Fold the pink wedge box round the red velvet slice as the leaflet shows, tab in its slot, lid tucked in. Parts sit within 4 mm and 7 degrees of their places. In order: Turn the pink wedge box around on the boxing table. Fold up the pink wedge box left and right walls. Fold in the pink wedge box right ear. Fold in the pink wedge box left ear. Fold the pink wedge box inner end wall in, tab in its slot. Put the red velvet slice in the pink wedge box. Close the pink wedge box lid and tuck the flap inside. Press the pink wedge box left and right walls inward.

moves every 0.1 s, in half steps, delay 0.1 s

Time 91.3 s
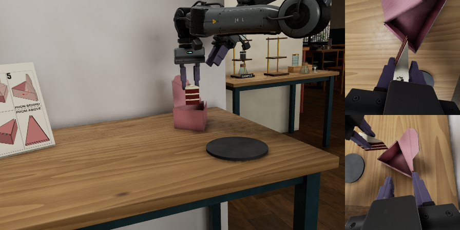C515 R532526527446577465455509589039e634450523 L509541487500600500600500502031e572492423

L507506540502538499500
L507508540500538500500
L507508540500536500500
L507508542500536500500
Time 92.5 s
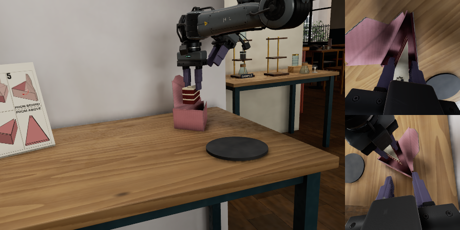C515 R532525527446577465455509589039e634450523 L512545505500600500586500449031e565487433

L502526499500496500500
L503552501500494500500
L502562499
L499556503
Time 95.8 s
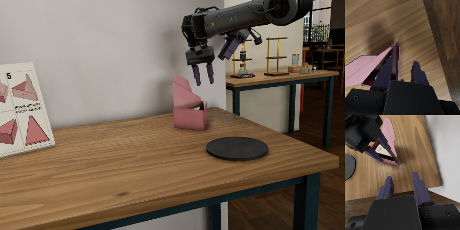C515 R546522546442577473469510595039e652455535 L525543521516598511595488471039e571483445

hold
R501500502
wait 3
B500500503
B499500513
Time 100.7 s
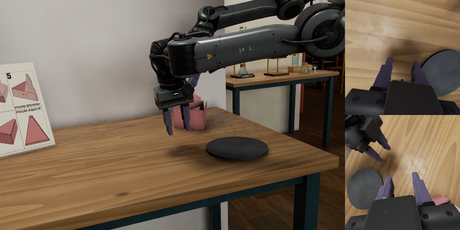C515 R502542474464577447425510565039e598475519 L497563441508598518596488524039e571501398

Le470484485
Le467482483
Le464480480
Le463478478
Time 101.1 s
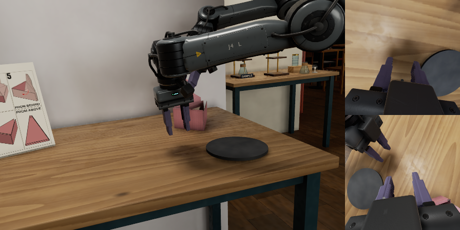C515 R502541474464577447425510565039e598475519 L497563441508598518596488524039e565498394

R501498502 L499498503e466478480
R502470520500504500500 L504494530507490496500e478482499
R502438544500508500500 L507486567516478491500
R505426566499512498500 L509482592522474489500
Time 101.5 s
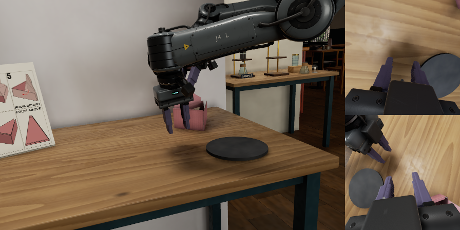C515 R502537476463577447426510567039e599475521 L497562445509597521595485529039e558494391

R506434576499514498500 L507482592522474489500
R506450582499516498500 L507482586522472489500
R505464591497518499500 L507482586522472489500
R507476599497520499500 L506482589522472489500
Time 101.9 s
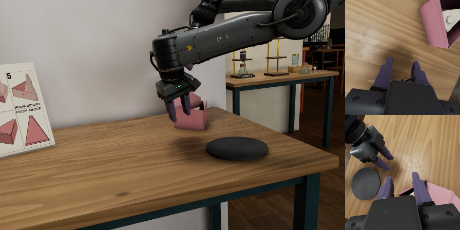C515 R503525491459577451433511574039e604472532 L499558463511592537586473542039e559492399

R509488602499520498500 L507480590522472489500
R507504599499518498500 L506480589522472489500
R506520595499518498500 L504482583522474489500
R505542587499518498500 L504488556515482493500
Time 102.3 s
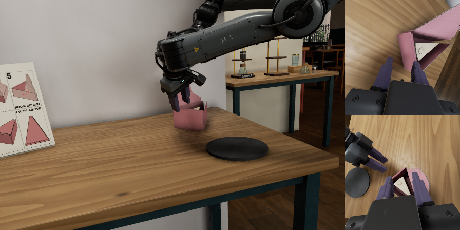C515 R505523516453577457446513583039e610470540 L500554485509583555571456555039e562491406

R505562572499514498500
R506550542500508500500 L500502500
R502520514
hold
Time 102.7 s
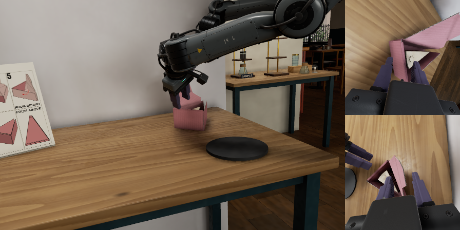C515 R506533529450577461454514588039e612471542 L501553490508580559567452557039e563491409

hold
R503476484510492492504 L503528501492500490500
R506454468519482487500 L503554503486500482500
R501460466523476486500 L497546503486500484500e454436519
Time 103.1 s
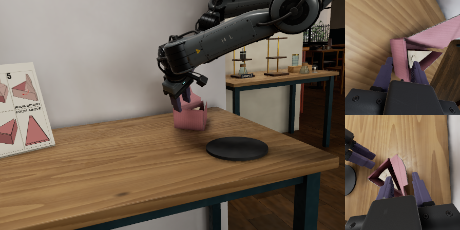C515 R507529526454581463451511586039e612470542 L502557491512582556564450558039e561488410

R506490466522476484500 L497532499491500490500e472456518
R511510463522476482500 L508520497496500495500e488480508
R511520465522476482500 L504508499
R508526468522478484500
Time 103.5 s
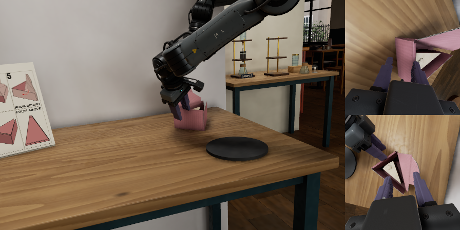C515 R508528519470591470436504577043e602462537 L501563491517583552561449561040e553478413

R508532468522478484500
R508538468522476484500
R506540468523478486500
R508546474519482487500
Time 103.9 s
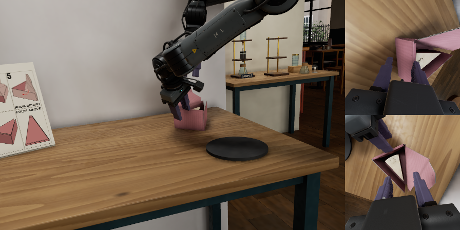C515 R510535512485597482424500565043e593457526 L501563491518583552561449561040e553478413

R506546479515484489500
R503544482514486491500
R496534487511490496500e478488421
R501532491509494497500e491498461
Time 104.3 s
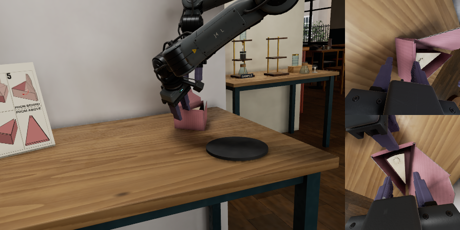C515 R511544508494599492418500557043e584454507 L501563491518583552561449561040e553478413

R506534494506494494500e499508485
R506534492504494494500e503512495
R510534491504494492500e505516496
R504532492505494496500e506520498
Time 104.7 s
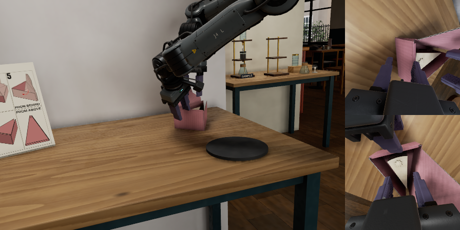C515 R511551506497600497415499553043e583455502 L501563491518583552561449561040e553478413

R500528494506496498500e507522496
R499518496504498499500e505516496
R499506498
hold
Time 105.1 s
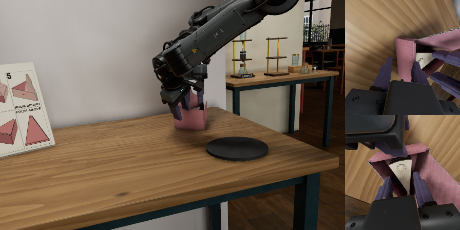C515 R512557504500600500413500550043e584459501 L501563491518583552561449561040e553478413

hold
R502516506500498500500e509518508 L502504499
R506530511e516534511 L502506499e508506504
R510532511e516534511 Le508506504
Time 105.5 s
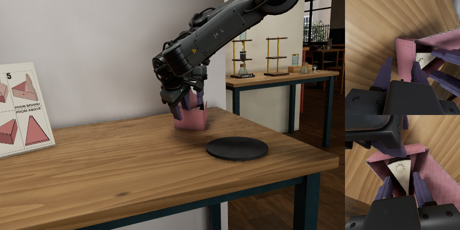C515 R512559505500600500413500549043e585461501 L501563491518583552561449561040e553478413

R506522511e513528508
R501518508e509520503
R501520504e506516498
R500520500e504514494
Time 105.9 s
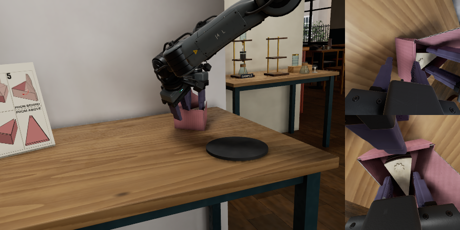C515 R513563507500600500413500549043e588467503 L501563491518583552561449561040e554479413

R502522499e507516496
hold
hold
hold
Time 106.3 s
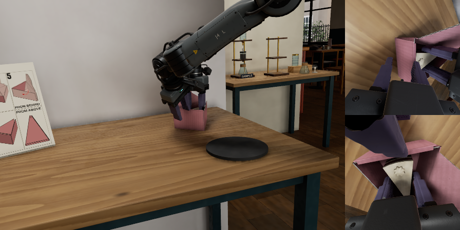C515 R513567507500600500413500549043e589469503 L501563491518583552561449561040e554479413

R500502500500500500497
hold
hold
R502502499
R502502499499500498497
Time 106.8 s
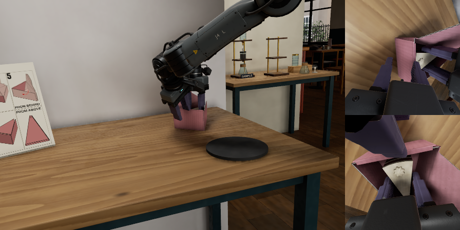C515 R513567507499600500413499549040e589470503 L501563491518583552561449561040e554479413

hold
R502500499
R502500499500500500497
hold
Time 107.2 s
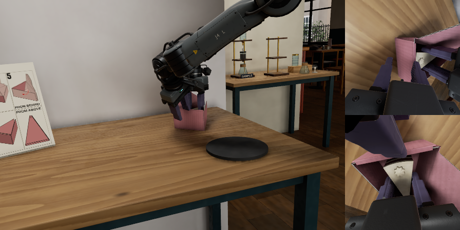C515 R513567507500600500413500549038e589469502 L501563491518583552561449561040e554479413

hold
hold
R502500499500500500497
hold
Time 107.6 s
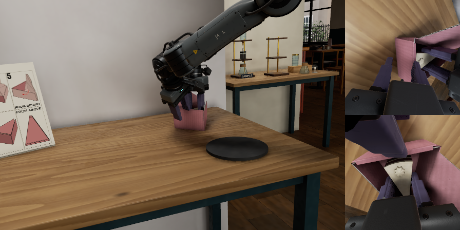C515 R513567507500600500413500549036e589469502 L501563491518583552561449561040e554479413

R500500500
hold
hold
R500500500500500500497
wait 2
